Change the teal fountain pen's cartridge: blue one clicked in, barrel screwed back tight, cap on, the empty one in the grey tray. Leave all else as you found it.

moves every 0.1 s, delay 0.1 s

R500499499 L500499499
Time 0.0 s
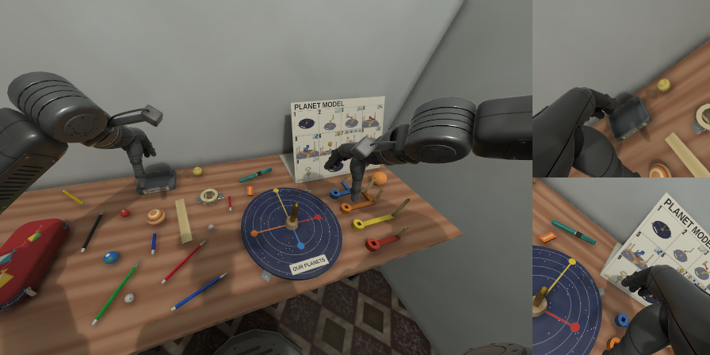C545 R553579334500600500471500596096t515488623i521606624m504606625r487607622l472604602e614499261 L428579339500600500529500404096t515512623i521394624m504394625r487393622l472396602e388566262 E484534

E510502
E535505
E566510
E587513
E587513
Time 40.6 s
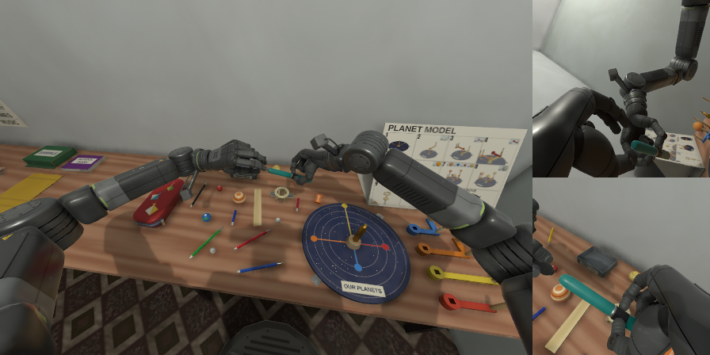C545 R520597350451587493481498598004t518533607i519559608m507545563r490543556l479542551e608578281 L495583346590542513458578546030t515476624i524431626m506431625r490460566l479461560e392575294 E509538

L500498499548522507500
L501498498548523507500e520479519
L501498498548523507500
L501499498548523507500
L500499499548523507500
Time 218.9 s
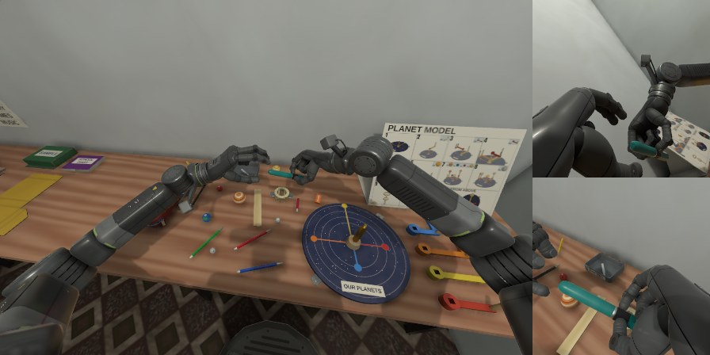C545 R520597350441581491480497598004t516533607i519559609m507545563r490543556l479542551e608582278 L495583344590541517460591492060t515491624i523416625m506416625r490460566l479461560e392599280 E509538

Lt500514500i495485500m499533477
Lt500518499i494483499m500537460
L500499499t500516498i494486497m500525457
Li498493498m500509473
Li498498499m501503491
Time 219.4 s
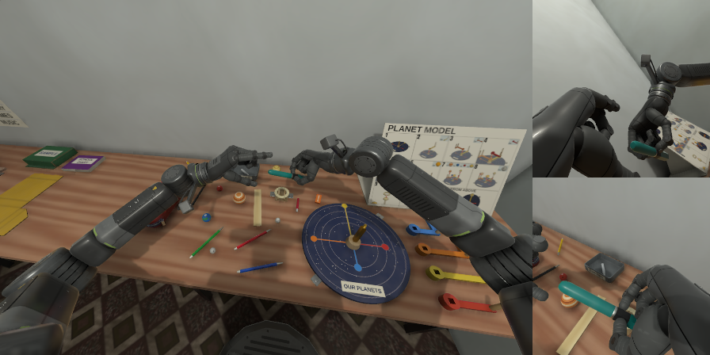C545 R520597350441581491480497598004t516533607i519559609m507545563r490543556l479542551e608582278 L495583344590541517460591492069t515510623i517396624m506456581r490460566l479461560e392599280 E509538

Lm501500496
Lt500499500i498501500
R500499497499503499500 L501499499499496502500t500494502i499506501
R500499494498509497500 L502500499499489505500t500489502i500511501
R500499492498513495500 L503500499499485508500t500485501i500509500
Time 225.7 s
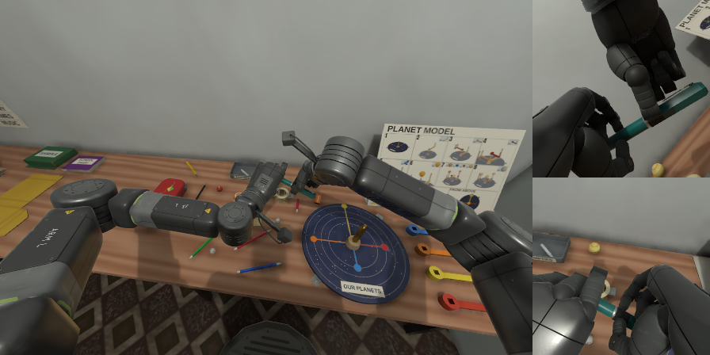C545 R520599341457590501538517591004t517533608i519559609m507545563r490543556l479542551e599578288 L509595349523564573459575448003t517466606i519441609m506455563r490459556l478458551e409574307 E509538

R500500500483496509500 L500500499517504491500
R500500500483496509500 L499500498517504491500e496517492
R500500500483496508500e496498503 L499499499517503491500t503487495i504517488
R500500500484497508500 L500499499517503492500t502491497i503513491
R501499499488498506500 L501498499513503494500t501497500i501505497
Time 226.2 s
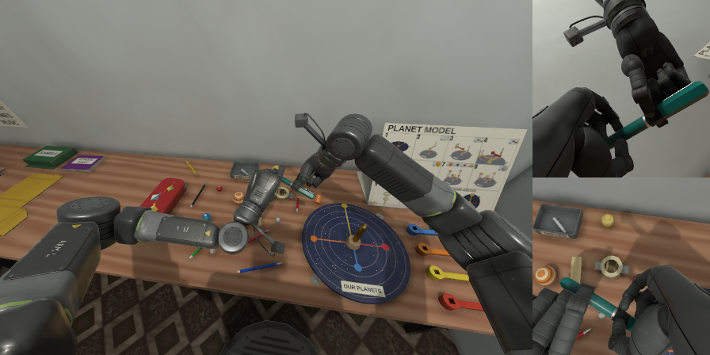C545 R519598341445579472528549583004t517533608i519558608m507545563r490543556l479542551e597579288 L509595349536536586469592475002t517465604i518440610m506455563r490457556l478458551e406583303 E509538

R500500498492498504500 L501500498509502496500t500501501i500500499
R500499498495498503500 L501499499506501497500t500502501i500499500
R499499499495498503500 L501500499505501497500t500503501i500498499
R499499499495499502500 L501499500505501497500t500504502i500497500
R499499499496499502500 L500499500505501498500t500508503i499493499m500500502r500501501l500501501
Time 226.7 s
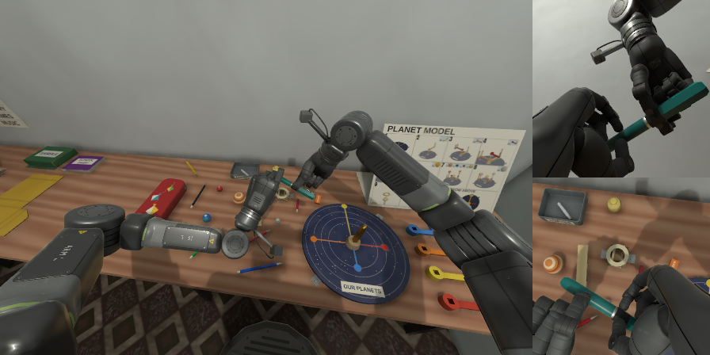C545 R519599341441570460522561576004t517533608i519559608m507545563r490543556l479542551e596579289 L509595349540521589475596489004t517466604i518438610m506455563r490457556l478458551e407587301 E509538

Rt504525482 L500499499t499508502i499494499m500501506r500501502l501503503
Lt500506501i500497498m500502507r500502506l500501504
R501499499500500500500 Lt500501500i500500499m500501507r500501504l500501503
R501499499 Lm500500506l501500506
Lr500502503l501501504
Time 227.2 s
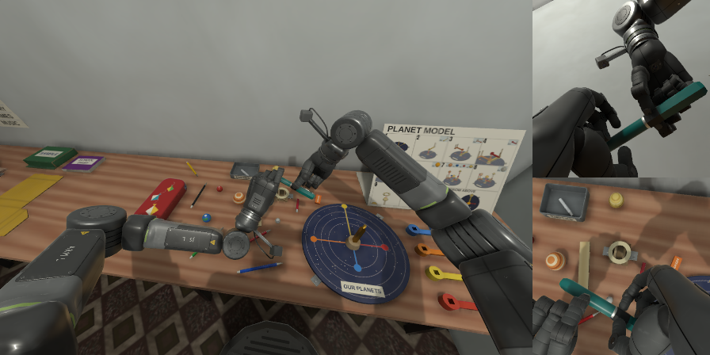C545 R519598340440568458520564574004t517533608i519559608m507545563r490543556l479542551e595579289 L509594349541518589476597492014t517474606i517433608m506457570r490459561l478460554e407588301 E509538

Lt500499500r500502503l501501504
Lm500500501r500501503l500500502
L500499500r500500502
hold
L500498500r500499502
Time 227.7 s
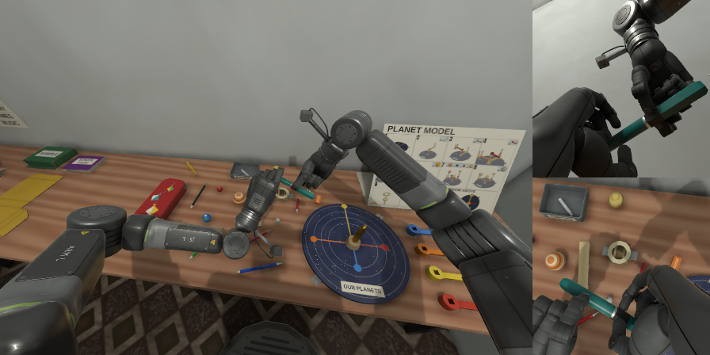C545 R519598340440568458520564574004t517533608i519559608m507545563r490543556l479542551e595579289 L509595349541518589476597492013t517473606i517433608m506457574r490461564l479461559e407588301 E509538

hold
hold
hold
L498499496t500503500i500497499
Rt504525481i504478484 L495498492
L490496488i500498500
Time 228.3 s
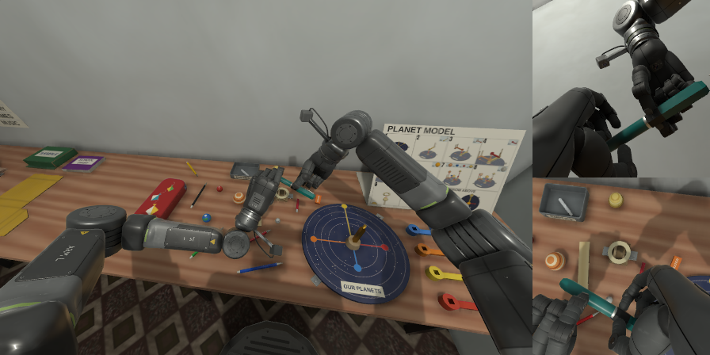C545 R519599340440568458520564574004t517533608i519559608m507545563r490543556l479542551e595579289 L509594349541518589476597492013t517473606i517433608m506457574r490460566l479461560e407588301 E509538

L484494488
L477492492e479490491
L473492497501500499500e476486490
L476492500
L483495500
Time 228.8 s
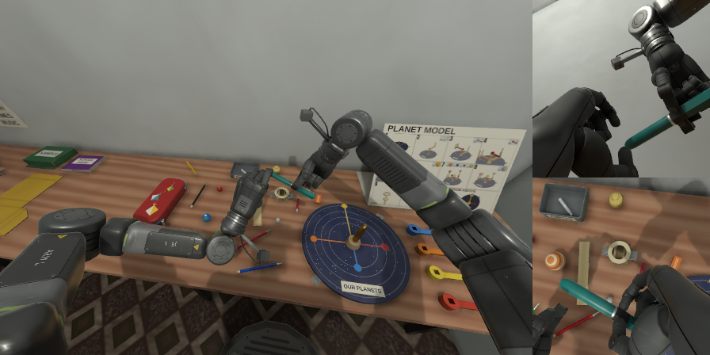C545 R519598340440568458520564574004t517533608i519559609m507545563r490543556l479542551e595579289 L500591345541517590476597492017t517475606i517431608m506457574r490460566l479461560e398584296 E509538

L492497500
L498498500
hold
hold
hold
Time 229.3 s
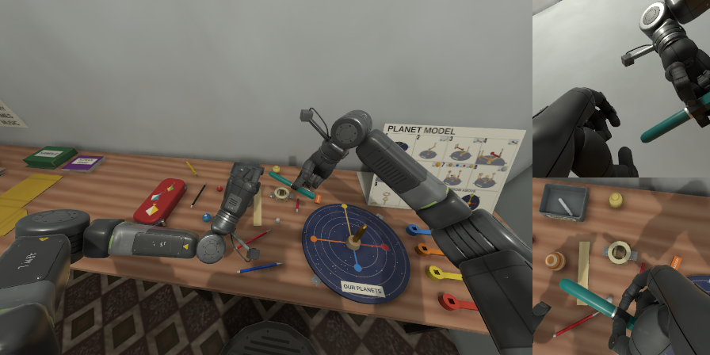C545 R519598340440568458520564574004t517533608i519559609m507545563r490543556l479542551e595579289 L495590345541517590477597493017t517475606i517431608m506457574r490460566l479461560e394582294 E509538

L494498498495495500500
R501499500 L488497497490490499500
R506501503502498499500 L485497497487488498500
R512505509505496498500 L486497497487488498500
R520510517509494496500 L486497498487487499500
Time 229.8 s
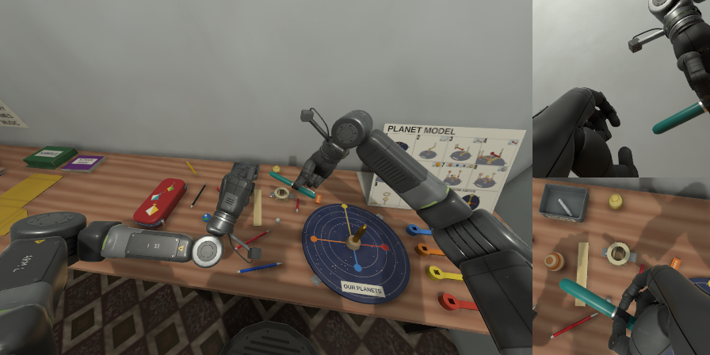C545 R521599342442570458520562576004t517533608i519559609m507545563r490543556l479542551e595579289 L490590345530529591480595477017t517475606i517431608m506457574r490460566l479461560e393583293 E509538

R527514523511492494500 L486497498487487499500e503499504
R531516527513490493500 L486497498487488499500e504498505
R533516528514489493500 L486497498487488499500e505498506
R532516527514490494500 L486497498487487499500
R532516527514490494500 L486497498487487499500
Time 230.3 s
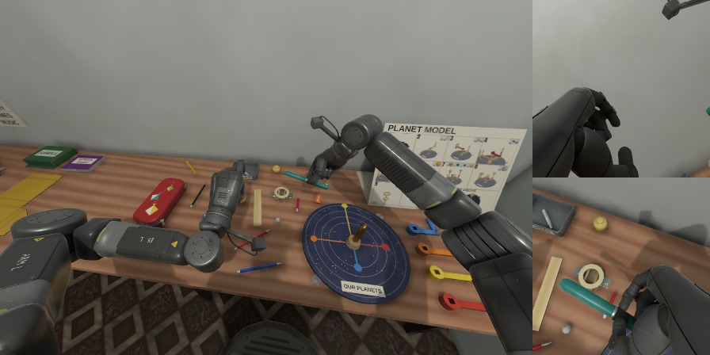C545 R535607355456583465511543590004t517533608i519559609m507545563r490543556l479542551e598578288 L482590344511549586490587451017t517475606i517431608m506457574r490460566l479461560e394582294 E509538

R532517527514490493500 L485497498487488498500
R532517527514490493500 L486498498488489498500
R532518527514489493500 L491498499493492499500
R532518527514489494500
R531520526515490494500
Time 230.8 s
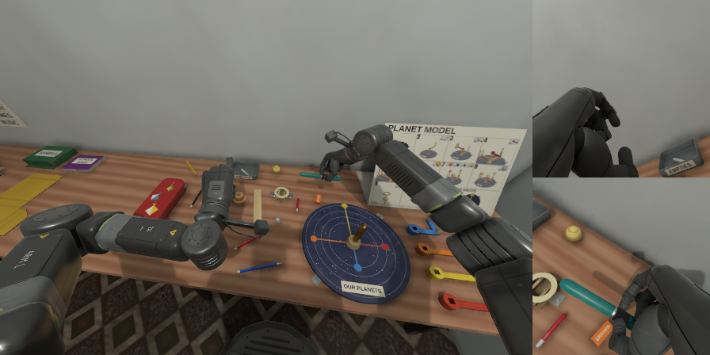C545 R552617370471594480497520598004t517533608i519559609m507545563r490543556l479542551e601580286 L475590343498564577503577436017t517475606i517431608m506457574r490460566l479461560e397582297 E509538

R529523524514490494500 L500499499
R525526520512492494500e498506498 L500499499500500500500
R519527516510493495500
R510528508506496497500
R504528503503498499500
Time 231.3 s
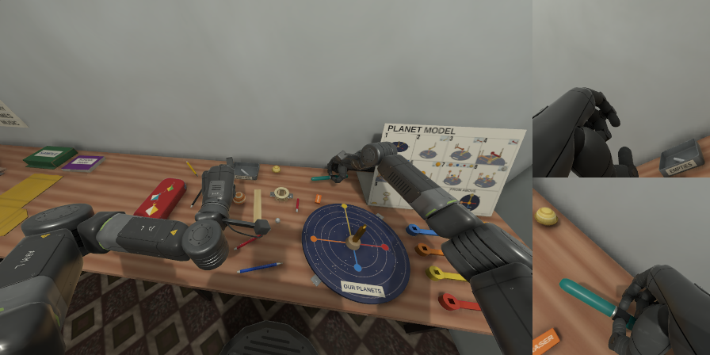C545 R566631382482598496483501598004t517533608i519559609m507545563r490543556l479542551e600583285 L475590343498564577503577436017t517475606i517431608m506457574r490460566l479461560e398582297 E509538

R500522500
R500516499
R500509499
R500505499
hold
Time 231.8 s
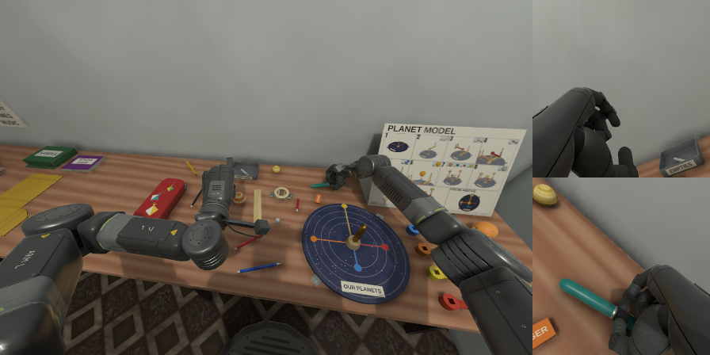C545 R566641383483598497482499598004t517533608i519559609m507545563r490543556l479542551e597588284 L475590343498564577503577436017t517475606i517431608m506457574r490460566l479461560e398582297 E509538

hold
hold
Rt502514491i502488493
Rt500500501i500499500
Rt500499500i500501500
Rt500498500i499502500
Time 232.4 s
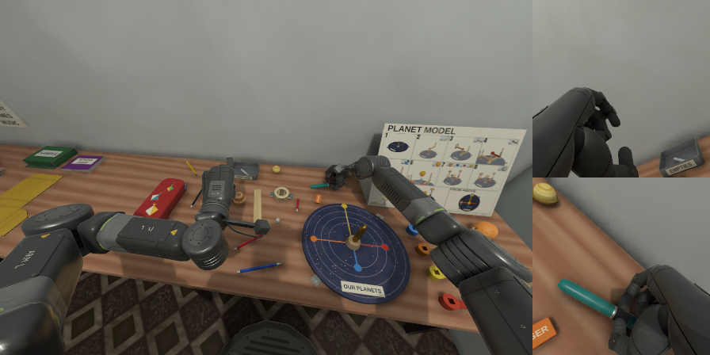C545 R566641383483598497482499598005t517532608i519559609m507545563r490543556l479542551e597588284 L475590343498564577503577436017t517475606i517431608m506457574r490460566l479461560e398582297 E509538

Rt500498499
Rt500497500i499503500
Rt500493500i499508499m500499504r500498503l500499501
Rt500495499i499507499m500498507r500499504l500498505
Rt500497499m500498507r500498506l500499504
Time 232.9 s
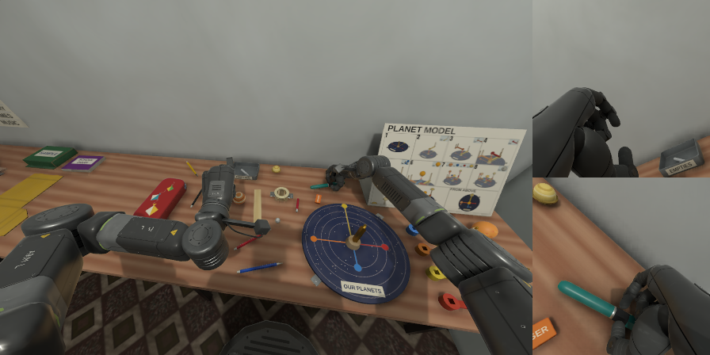C545 R566641383483598497482499598011t517528608i518563609m507545563r490543557l478541551e597588284 L475590343498564577503577436017t517475606i517431608m506457574r490460566l479461560e398582297 E509538

Rt500500499m500499507r500499503l500499503
R500497499t500496500i499505500r500500502l500500502
R500493499t499491500i498510499m500501503r500500502
R500487499t498489502i498510501m500501502
R501480498r500500502l501500502
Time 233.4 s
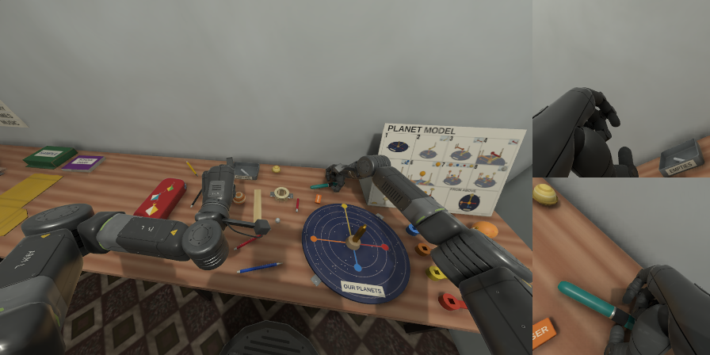C545 R566640382483598497482499598021t517522607i517572608m507543573r490541562l478540557e597588284 L475590343498564577503577436017t517475606i517431608m506457574r490460566l479461560e398582297 E509538

R504472495r500500502
R508465492t500499500
R510460489r500499501l500500501
R512458487r500499501
R511462487l500499501e517484494
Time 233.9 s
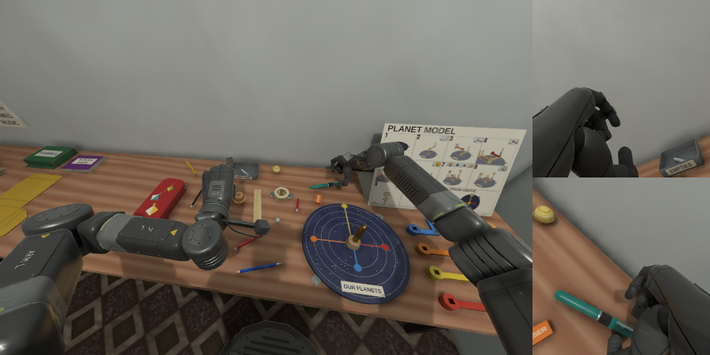C545 R569626380483598498482499598032t515514608i516579609m507544574r490541565l479540559e603583282 L475590343498564577503577436017t517475606i517431608m506457574r490460566l479461560e398582297 E509538

R508471490e512486496
R504483494
R501492498
hold
R500499499
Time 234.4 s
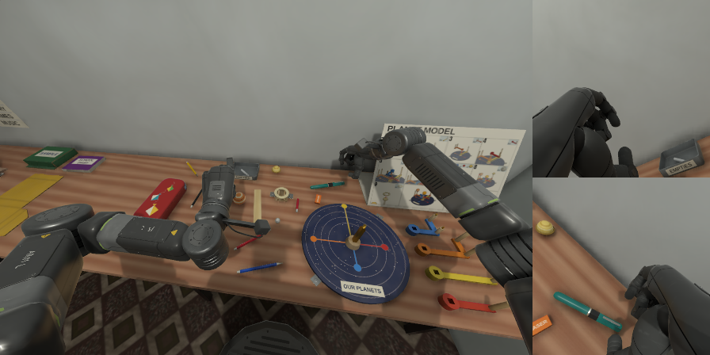C545 R572613376483598498482499598032t515514608i516579609m507544574r490540566l479539560e609578280 L475590343498564577503577436017t517475606i517431608m506457574r490460566l479461560e398582297 E509538

hold
hold
hold
hold
hold
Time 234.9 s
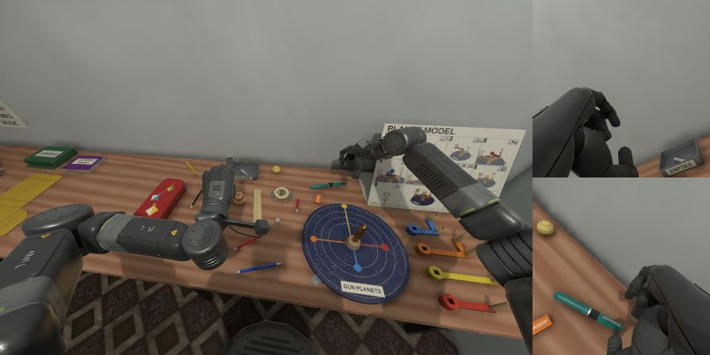C545 R572613376483598497482499598032t515514608i516579609m507544574r490540566l479539560e609578280 L475590343498564577503577436017t517475606i517431608m506457574r490460566l479461560e398582297 E509538

hold
hold
hold
hold
hold
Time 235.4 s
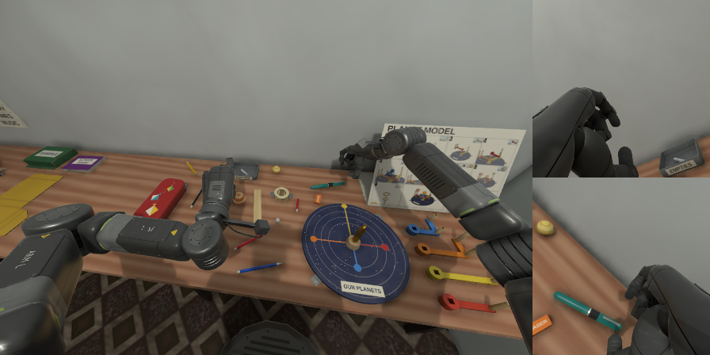C545 R572613376483598497482499598032t515514608i516579609m507544574r490540566l478539560e609578280 L475590343498564577503577436017t517475606i517431608m506457574r490460566l479461560e398582297 E509538

done
